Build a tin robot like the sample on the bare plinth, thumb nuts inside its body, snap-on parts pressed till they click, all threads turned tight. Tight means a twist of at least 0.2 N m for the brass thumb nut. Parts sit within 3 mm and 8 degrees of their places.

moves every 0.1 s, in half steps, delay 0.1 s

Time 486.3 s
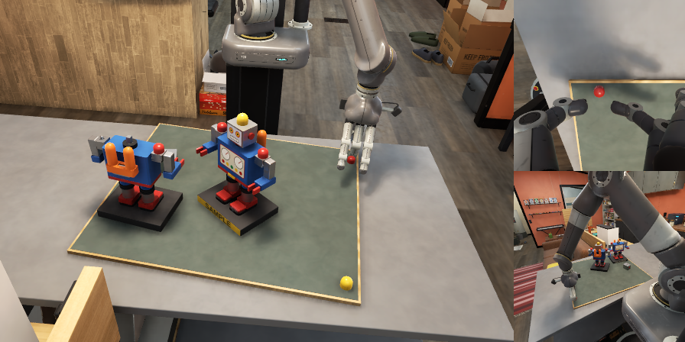C537 R583673510499600501476500403036t500469657i530624657m500528660r470625656e541527556

hold
hold
hold
hold
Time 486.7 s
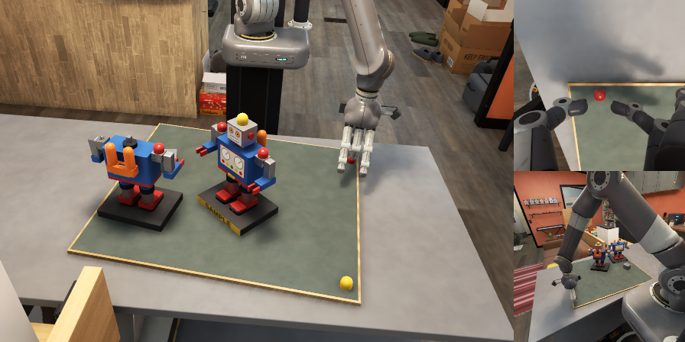C537 R583675510500600500476500403036t500469657i530624657m500528660r470625656e542528555

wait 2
R500506500t500501501m500499500
R500514498
R500524498t500501500
R500532500500500498500
R500532500
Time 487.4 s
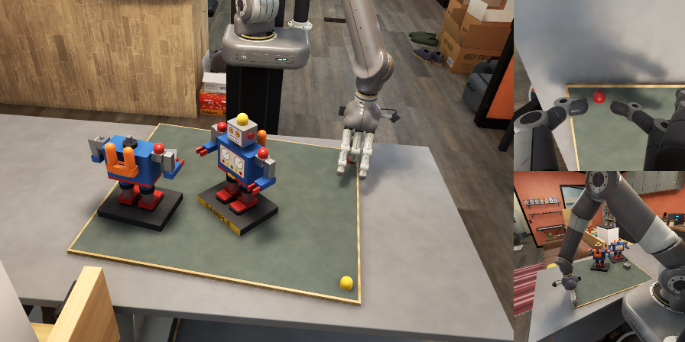C537 R583678510499600501476500403034t500470658i530624657m500528660r470625656e543530553

R498528500
R500520498
R500512500
hold
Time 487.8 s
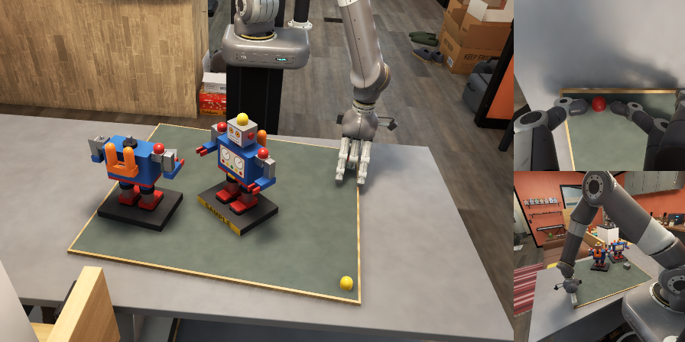C537 R583684510500600500476500403034t500470658i530624657m500528660r470625656e545533550

hold
Rt500504500m500496500
Rm500495500
Rt500504500
